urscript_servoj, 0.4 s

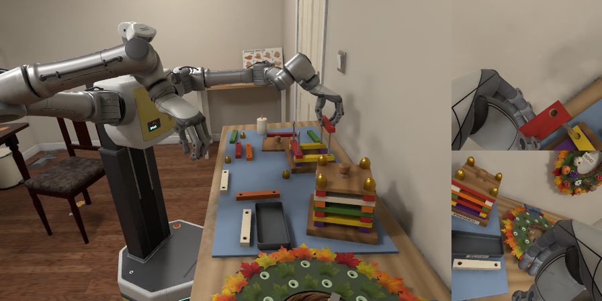R joints 99 95 -78 114 -95 74 -127, 544 -344 260, 0 0 -100, 98 -18 0, 30, tips 15 27 134, 25 73 135, 7 74 135, -11 74 132. L joints 81 45 -64 91 53 -92 82, 779 170 177, 0 0 -100, -92 -39 0, 19, tips 15 -31 134, 25 -66 135, 7 -66 135, -11 -65 131. Torso joints 647. Base. Camera 954 -881 558, -46 78 -42, 88 47 -8
servoj([1.7284, 1.6628, -1.3535, 1.9907, -1.6611, 1.2944, -2.2097]) # right
rq_move(181) # right
set_thumb([0.015, 0.027, 0.134]) # right
set_index([0.025, 0.073, 0.135]) # right
set_middle([0.007, 0.074, 0.135]) # right
set_ring([-0.011, 0.074, 0.132]) # right
servoj([1.4083, 0.7771, -1.1143, 1.5848, 0.9206, -1.6071, 1.4291]) # left
rq_move(208) # left
set_thumb([0.015, -0.031, 0.134]) # left
set_index([0.025, -0.066, 0.135]) # left
set_middle([0.007, -0.066, 0.135]) # left
set_ring([-0.011, -0.065, 0.131]) # left
set_torso([0.647])
set_base([0.000, 0.000, 0.0000])

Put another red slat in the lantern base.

servoj([1.7268, 1.6626, -1.3544, 1.9917, -1.6627, 1.2925, -2.2083]) # right
rq_move(183) # right
servoj([1.3435, 0.7688, -1.1631, 1.5969, 0.8635, -1.5435, 1.4744]) # left
rq_move(245) # left
set_thumb([0.014, -0.051, 0.128]) # left
set_index([0.023, -0.055, 0.132]) # left
set_middle([0.006, -0.062, 0.133]) # left
set_ring([-0.011, -0.061, 0.130]) # left
set_torso([0.648])
set_base([0.000, 0.000, 0.0002])
